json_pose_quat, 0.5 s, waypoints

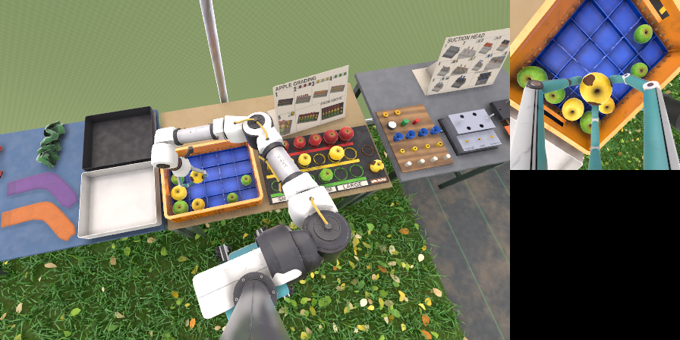R 491 78 168, 2 -21 -98, -100 -6 0, 57, tips 0 -34 198, 31 19 199, -30 18 199. Base. Camera 30 -23 1253, 33 -14 -93, -39 -92 0
{"arm": {"position": [0.491, 0.078, 0.168], "rotation": [0.070, 0.723, -0.683, 0.078], "gripper": 0.057, "thumb": [0.000, -0.034, 0.198], "index": [0.031, 0.019, 0.199], "middle": [-0.030, 0.018, 0.199]}, "base": [0.000, 0.000, 0.000]}

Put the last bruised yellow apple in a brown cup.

{"arm": {"position": [0.548, -0.123, 0.177], "rotation": [0.071, 0.745, -0.659, 0.079], "gripper": 0.043, "thumb": [0.000, -0.009, 0.192], "index": [-0.002, -0.001, 0.188], "middle": [0.005, -0.001, 0.187]}}
